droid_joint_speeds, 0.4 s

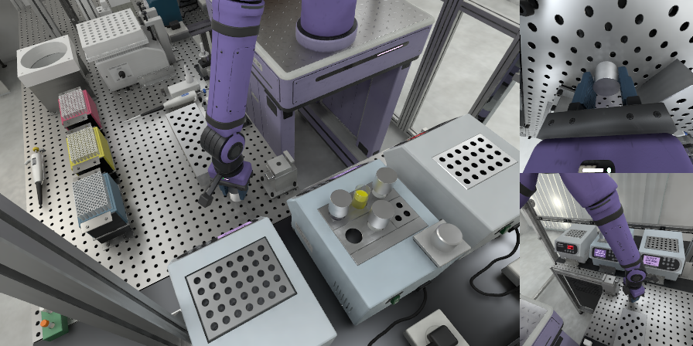R joints 51 53 -7 108 16 20 -25, 551 -550 36, 0 0 -100, -72 -70 0, 37. Camera 1002 -642 719, -55 20 -81, 45 89 -8

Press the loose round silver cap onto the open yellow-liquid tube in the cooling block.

[-0.09, -0.23, -0.09, 0.07, 0.00, 0.17, 0.11, 0.71]
